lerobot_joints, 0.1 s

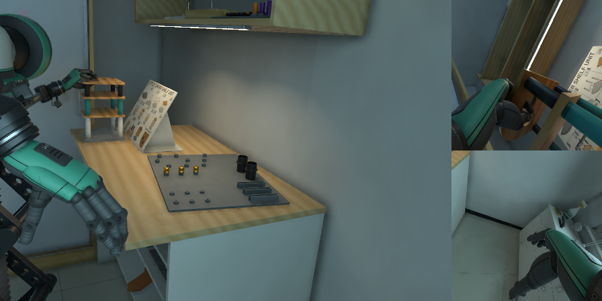R joints -4 54 42 103 64 -87 -12, 401 -548 1035, 0 0 -100, 100 0 0, 96, tips 15 -12 123, 21 106 124, 4 106 125, -13 107 122, -28 104 102. L joints -23 19 89 82 140 -59 -119, 124 758 1063, 76 62 -18, -38 21 -90, 0, tips 8 -39 123, 19 -43 120, -1 -61 127, -14 -54 122, -27 -54 108. Torso joints 302. Base. Camera 540 -1001 1303, 11 95 -29, 99 -9 8
{"right_j1.pos": -4.4, "right_j2.pos": 53.7, "right_j3.pos": 42.3, "right_j4.pos": 102.7, "right_j5.pos": 64.0, "right_j6.pos": -87.2, "right_j7.pos": -12.2, "right_grip.pos": 100, "right_thumb_x.pos": 15.0, "right_thumb_y.pos": -12.0, "right_thumb_z.pos": 123.1, "right_index_x.pos": 21.1, "right_index_y.pos": 105.6, "right_index_z.pos": 124.2, "right_middle_x.pos": 4.0, "right_middle_y.pos": 106.3, "right_middle_z.pos": 125.3, "right_ring_x.pos": -12.5, "right_ring_y.pos": 106.7, "right_ring_z.pos": 121.6, "right_little_x.pos": -28.1, "right_little_y.pos": 104.4, "right_little_z.pos": 102.2, "left_j1.pos": -23.2, "left_j2.pos": 18.6, "left_j3.pos": 88.9, "left_j4.pos": 82.0, "left_j5.pos": 139.9, "left_j6.pos": -59.4, "left_j7.pos": -119.5, "left_grip.pos": 0, "left_thumb_x.pos": 7.9, "left_thumb_y.pos": -39.5, "left_thumb_z.pos": 122.8, "left_index_x.pos": 19.3, "left_index_y.pos": -43.5, "left_index_z.pos": 120.3, "left_middle_x.pos": -0.9, "left_middle_y.pos": -61.1, "left_middle_z.pos": 126.8, "left_ring_x.pos": -14.0, "left_ring_y.pos": -54.0, "left_ring_z.pos": 122.0, "left_little_x.pos": -26.6, "left_little_y.pos": -53.7, "left_little_z.pos": 108.3, "t1.pos": 301.9, "forward.pos": 0.0, "left.pos": 0.0, "turn_left.pos": 0.0}

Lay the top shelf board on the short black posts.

{"right_j1.pos": -4.4, "right_j2.pos": 53.7, "right_j3.pos": 42.3, "right_j4.pos": 102.7, "right_j5.pos": 64.0, "right_j6.pos": -87.2, "right_j7.pos": -12.2, "right_grip.pos": 100, "right_thumb_x.pos": 14.9, "right_thumb_y.pos": -12.0, "right_thumb_z.pos": 123.1, "right_index_x.pos": 21.1, "right_index_y.pos": 105.6, "right_index_z.pos": 124.3, "right_middle_x.pos": 3.9, "right_middle_y.pos": 106.3, "right_middle_z.pos": 125.3, "right_ring_x.pos": -12.6, "right_ring_y.pos": 106.7, "right_ring_z.pos": 121.6, "right_little_x.pos": -28.2, "right_little_y.pos": 104.3, "right_little_z.pos": 102.2, "left_j1.pos": -23.2, "left_j2.pos": 18.6, "left_j3.pos": 88.9, "left_j4.pos": 82.0, "left_j5.pos": 139.9, "left_j6.pos": -59.4, "left_j7.pos": -119.5, "left_grip.pos": 19, "left_thumb_x.pos": 14.1, "left_thumb_y.pos": -29.2, "left_thumb_z.pos": 123.8, "left_index_x.pos": 19.3, "left_index_y.pos": -59.6, "left_index_z.pos": 124.0, "left_middle_x.pos": 1.6, "left_middle_y.pos": -66.8, "left_middle_z.pos": 125.7, "left_ring_x.pos": -13.0, "left_ring_y.pos": -65.5, "left_ring_z.pos": 121.1, "left_little_x.pos": -27.7, "left_little_y.pos": -65.6, "left_little_z.pos": 109.2, "t1.pos": 301.9, "forward.pos": 0.0, "left.pos": -0.2, "turn_left.pos": 0.0}
